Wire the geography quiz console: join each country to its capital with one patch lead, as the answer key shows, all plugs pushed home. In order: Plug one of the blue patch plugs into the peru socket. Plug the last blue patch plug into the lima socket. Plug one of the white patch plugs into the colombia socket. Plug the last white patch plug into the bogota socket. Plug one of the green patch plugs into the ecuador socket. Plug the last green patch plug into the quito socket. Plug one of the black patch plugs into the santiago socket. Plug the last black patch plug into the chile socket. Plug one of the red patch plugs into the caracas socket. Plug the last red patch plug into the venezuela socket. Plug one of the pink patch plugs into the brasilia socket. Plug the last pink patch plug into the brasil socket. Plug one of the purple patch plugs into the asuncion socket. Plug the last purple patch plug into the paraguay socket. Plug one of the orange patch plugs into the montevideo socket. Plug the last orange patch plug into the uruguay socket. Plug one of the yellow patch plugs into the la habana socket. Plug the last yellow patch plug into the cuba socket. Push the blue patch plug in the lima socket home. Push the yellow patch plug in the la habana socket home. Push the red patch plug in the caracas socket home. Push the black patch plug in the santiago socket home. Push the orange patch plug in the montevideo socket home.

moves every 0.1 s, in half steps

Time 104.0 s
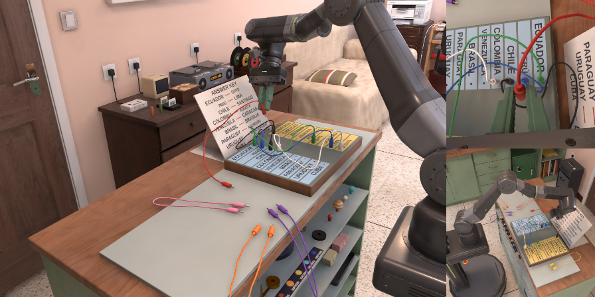C525 R529597532483587453419515556012e577516481

R583524582480510539500
R562552563484506530500
R539574539490504520500
R517572515
R506558501
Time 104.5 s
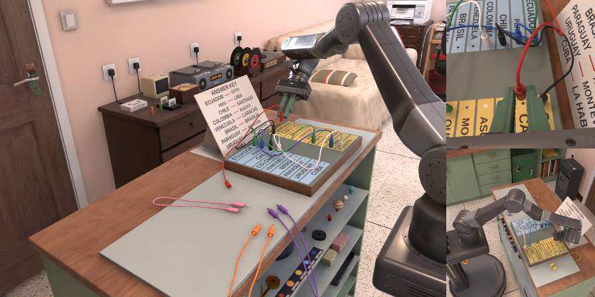C525 R546612550457571444421500561012e587530499

R500538496
R500522496500500500500
R501508498
hold
hold
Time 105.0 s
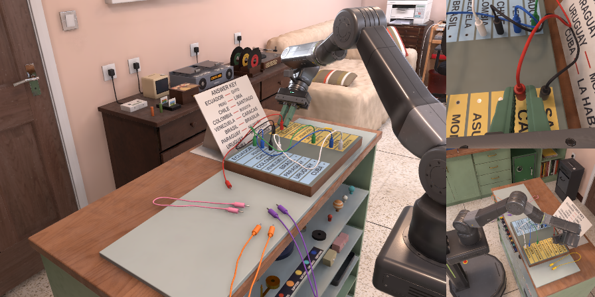C525 R546618550457571444420500561012e586533501

hold
hold
R500498496
R499498494
R497498493
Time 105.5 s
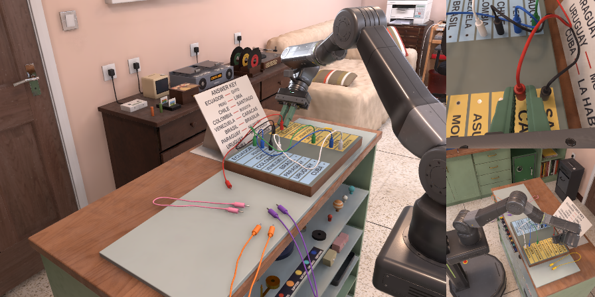C525 R546618549457571444420500561012e586533500

hold
hold
hold
R501502498499500502500
R501504498498500503500
R501508498
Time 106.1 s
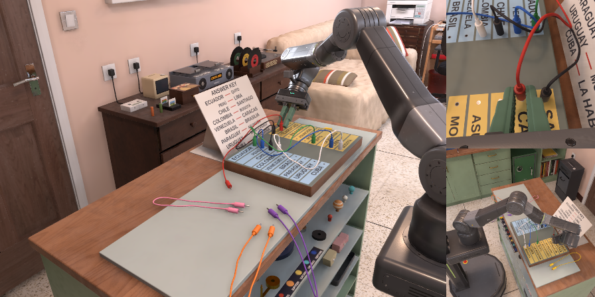C525 R546619549457570443420500561012e586533501

R500510496
R500512496
R499512497
R500516496
R500518496
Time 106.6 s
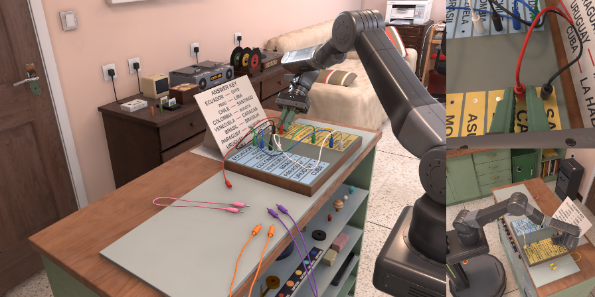C525 R546622549456569443421499561012e586535502

R500514496
R499516494
hold
R500506496
R500502496
R502500497
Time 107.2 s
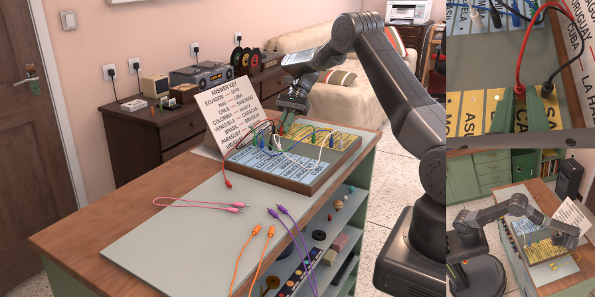C525 R546624549456569443421500561012e586536502

R502498497
hold
hold
R500498496501500498510
R500498496501500498507
hold
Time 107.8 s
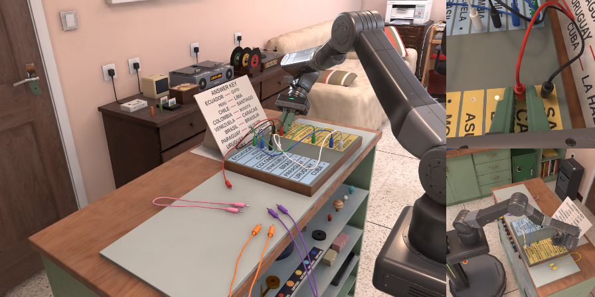C525 R546624549456570443421500561012e586535502

hold
hold
R501498498
R503494502
R508488510
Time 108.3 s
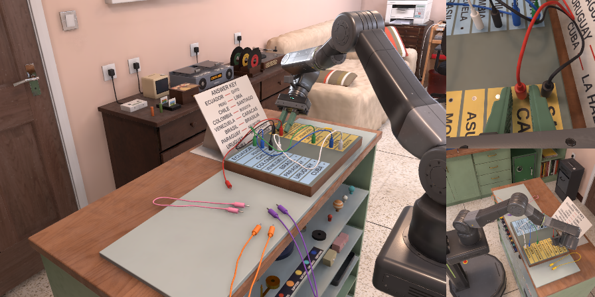C525 R546623550457570443421500561019e586535502

R515468517499504497500
R521444523499510494500
R517414518500522488503
R509388508501536479500
R495388485495546471500
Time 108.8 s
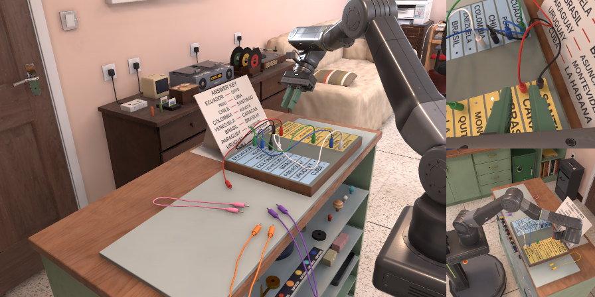C525 R550601554454575452436510577019e591526497

R478412460483552463500
R461448438473552457500
R450482422466548453500
R444500413464546452500
R443504410465546450500
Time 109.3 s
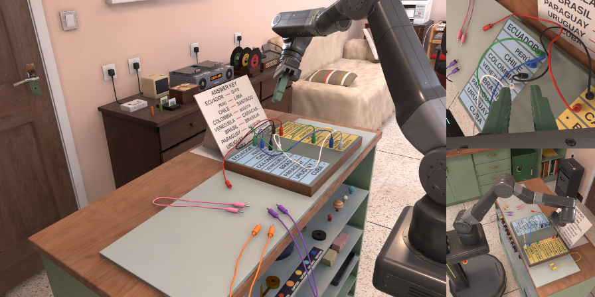C525 R537593535465579450491550586022e585513482

R444504408469544448500
R441504409472544447500
R438504410477544446500
R438506410481542443500
R440506408486542444500
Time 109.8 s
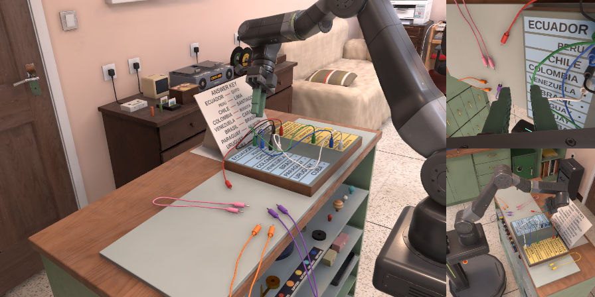C525 R520595510485580442553556563022e573510471

R438504410490544444500
R438512410494542445500
R439530412496540443500
R446554424496534446500
R457578440495526455500
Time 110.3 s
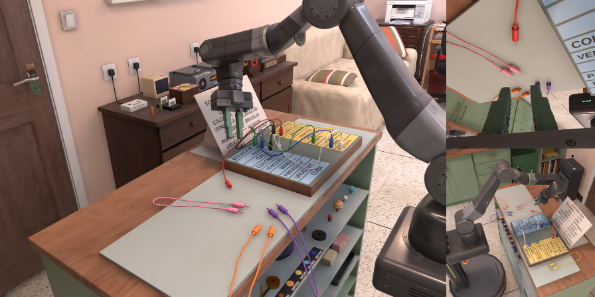C525 R504604488507580440592518534022e558514461

R471584456496518465500
R481574469497510475500
R488556481497506482500
R494536487497504489500
R497518493500502496500
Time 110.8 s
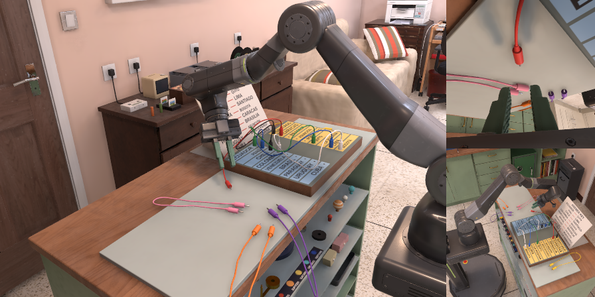C525 R499621481517575437596500526022e546526463

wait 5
R502500501
hold
hold
R503498499
hold
R503500499
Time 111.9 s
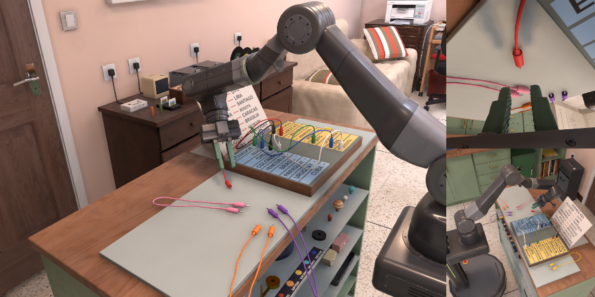C525 R499621482517576437596500526022e545526463

R501510498
R501524498500498500500
R501538498500496500500
R502548497500496500500
R502542497
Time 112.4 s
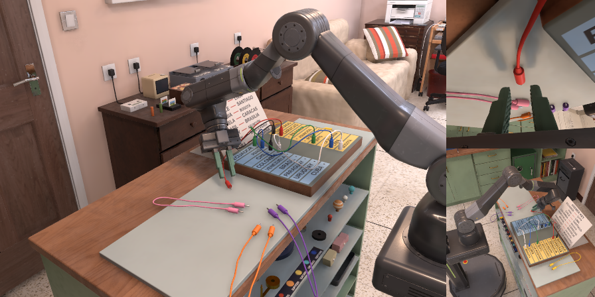C525 R499629481519576437596500528022e542531464

R503530499500498500478
R503514499
hold
hold
hold
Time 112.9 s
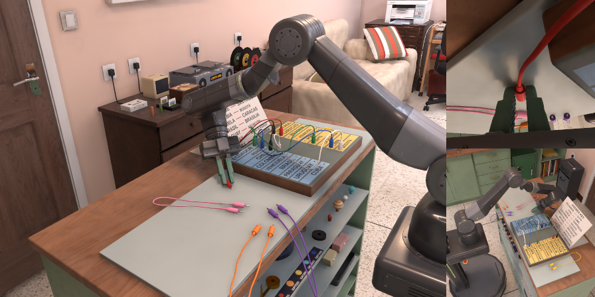C525 R499633481519576437596500529011e541533465

hold
hold
R501492498
R503482499
R503466502506502499500
R506448506515504495500
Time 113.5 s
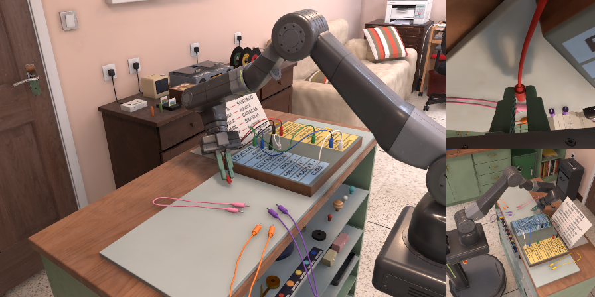C525 R499628482519577440596498528011e542530464

R510426511532510490500
R514410518549518486500
R520402522560522488500
R522402525563526490500
R528416527565530491500
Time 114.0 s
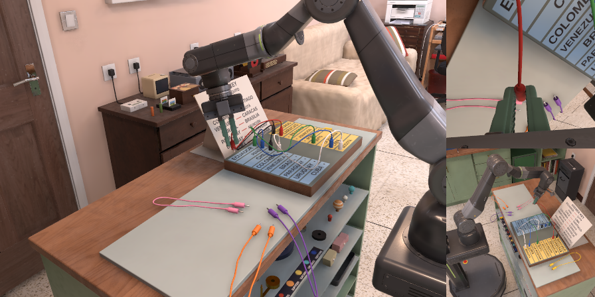C525 R503606487521595475598480505011e555509448

R534438528566532489500
R544462528566532489500
R551480527565532491500
R557492529565528494500
R565500531567526495500
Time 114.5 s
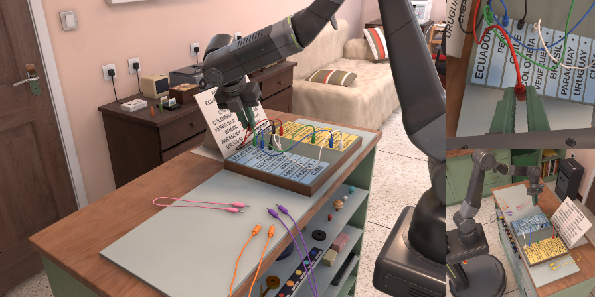C525 R517596496531590532590484460011e567498435

R577506539567522499500
R589510546560518502500
R598520554544518494500
R597536556528518489500
R572560543516512489500
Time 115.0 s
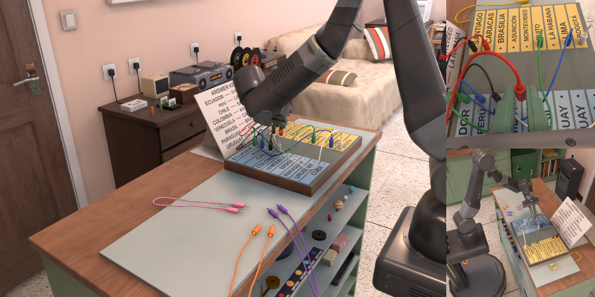C525 R541602509543568560581501441011e570497437

R542574524507506493500
R520568510502504497500
R508554503
R504538498
R502522497
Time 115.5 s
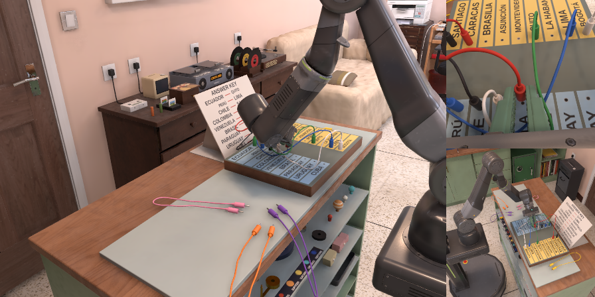C525 R545617511546565560580500439011e560505444

hold
hold
hold
hold
R503502499
R503506499
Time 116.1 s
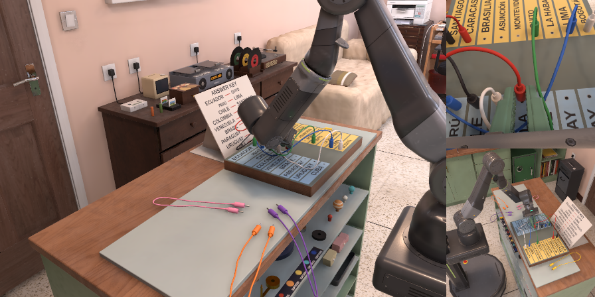C525 R545619511546566560580500439011e559505445

R503508499
R501510498
R503512499
R502514501
R502516501
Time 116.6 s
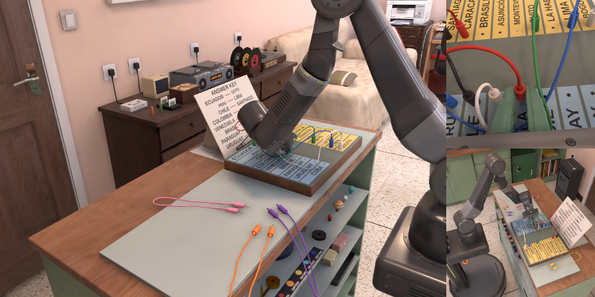C525 R545622511546565560580500439011e557507446

R503516502
R503516502
R503516502
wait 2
R503504499
R503500499
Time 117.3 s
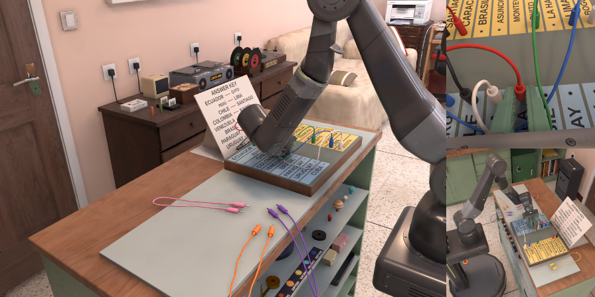C525 R545623511546565561580500440011e556508447

hold
hold
R501500498500500500510
R501500498500500500508
hold
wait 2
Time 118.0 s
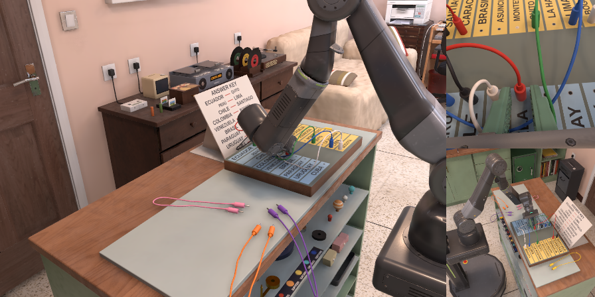C525 R545623511546565560580500440019e556508447

R503498499
R500494496
R493488489
R487470480
R481446474497496501500
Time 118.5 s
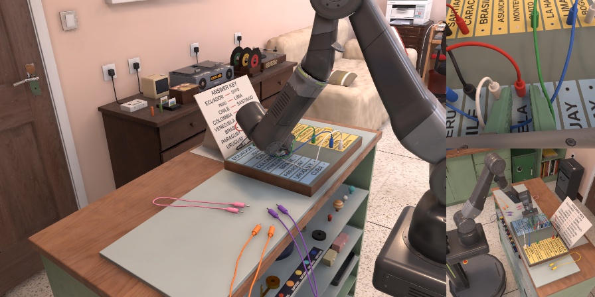C525 R543620509546565560580500440019e557506444

R483418475494492501500
R492392483492488502500
R489392479484480495503
R481412467473470483500
R470446453461464471500
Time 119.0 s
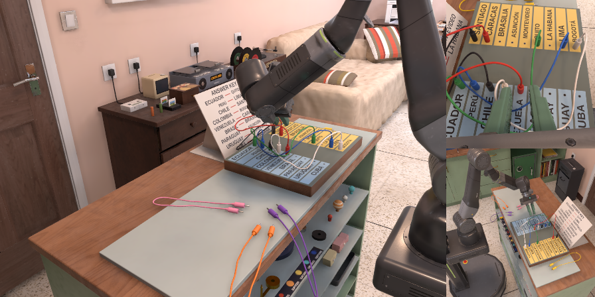C525 R538595502539572558589488455019e575494432

R465480443454464464500
R461502438450462464500
R461508438446462466500
R464508440444462469500
R463508442441460473500
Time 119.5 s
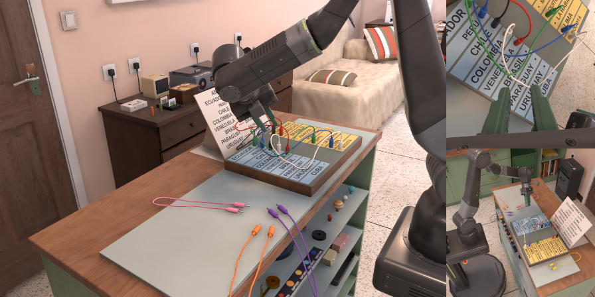C525 R529593487545581538588452499022e569496429

R464508444441460477500
R466508446441460482500
R467508447439458485500
R468506449438458490500
R467516451438460490500
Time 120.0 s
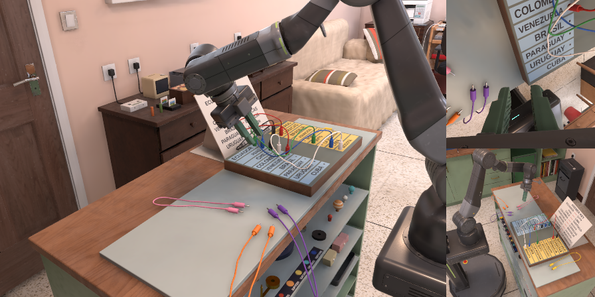C525 R517595470551586506563458565022e560501431

R467532451438460490500
R469554452444464488500
R473576457452470486500
R477584465463478484500
R484574473475486487500
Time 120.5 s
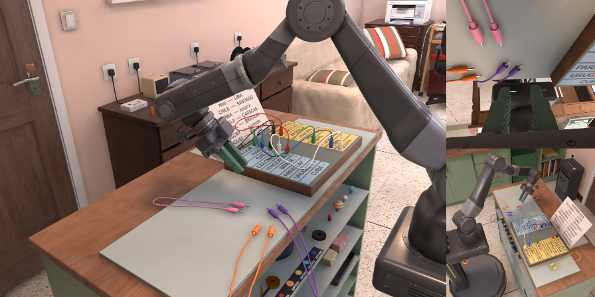C525 R508612458563575483535492593022e541517434

R490554482484492492500
R496534488489494495500
R499518494
hold
R502500501499500502500
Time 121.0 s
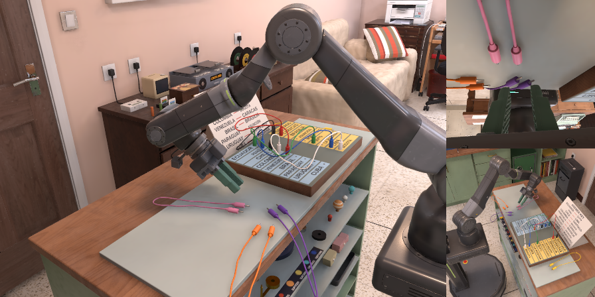C525 R506621455568571479530499595022e534525435

hold
hold
R503504499500500500496
R503512499
R503526499
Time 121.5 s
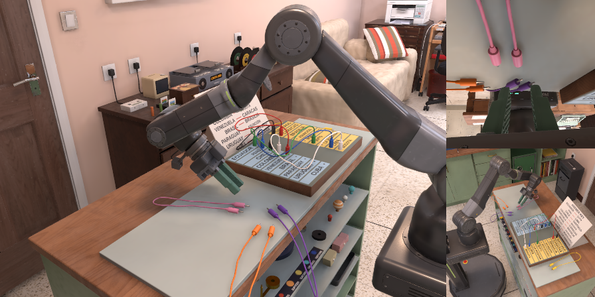C525 R506622455568571479530500596022e534525435

R502534501
R502534501
R502530501
R503524499
R503518499
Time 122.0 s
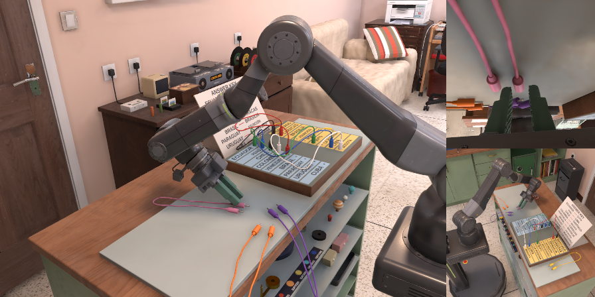C525 R506631455568570479530500596018e530530436

R503512499
R502506501500502500482
R502502501
hold
hold
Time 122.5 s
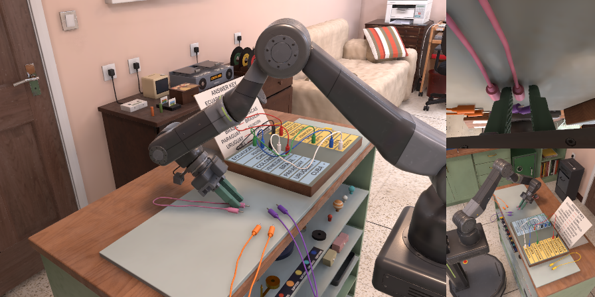C525 R506633455568570478531500595013e529531436

hold
hold
R503496499
R503490499
R503480499499498502500
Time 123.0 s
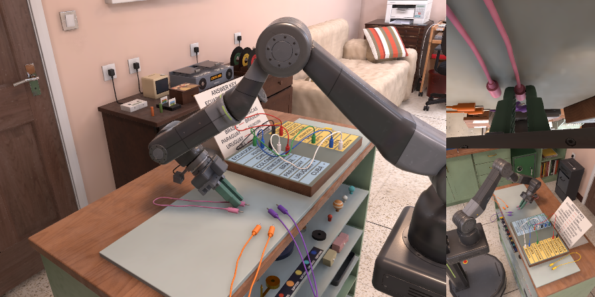C525 R506632455567571478530500595011e530531436

R503464502494496506500
R505446508484492514500
R508428514469482528500
R513416520457476539500
R522418537453474546500
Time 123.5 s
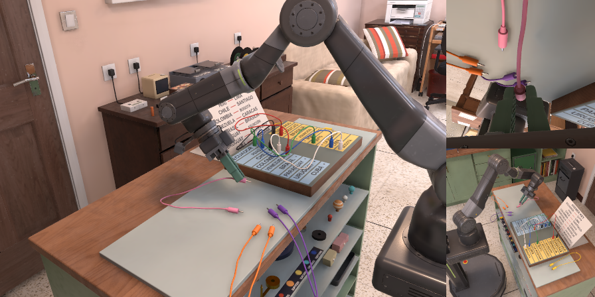C525 R508614459553579468511531594011e541518438

R531428557453474549500
R543446581457478551500
R553462599463484552500
R559474610471490550500
R561480614478490550500
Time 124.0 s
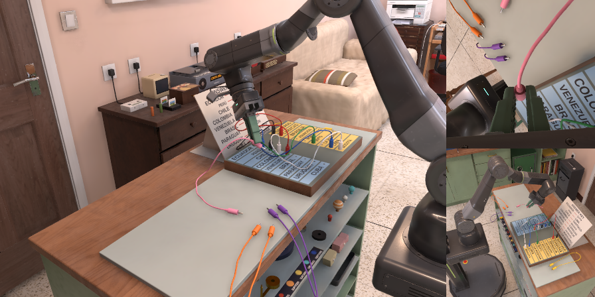C525 R521603485519581445473558577011e562508454

R559482613483490553500
R558480611491490556500
R559480613498488556500
R558482611504486557500
R558486611509484557500
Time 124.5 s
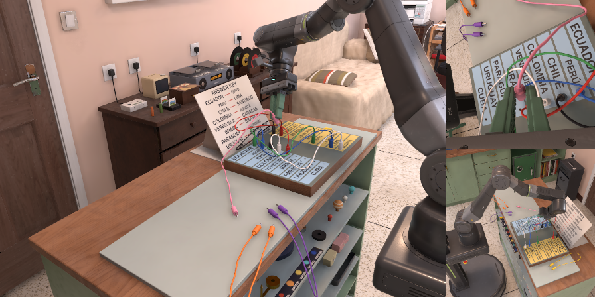C525 R538598517482579442437536569011e578508472

R558492611511484554500
R556508610510486549500
R553528604507486545500
R539554577505488534500
R524572545503494521500
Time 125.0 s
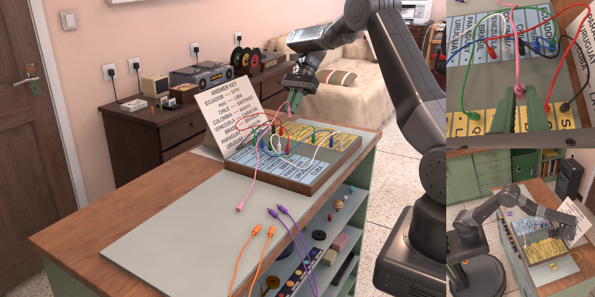C525 R551606544458571443421503561011e590521492

R510570518
R503556502502500501500
R500538496
R499522497
R499510497
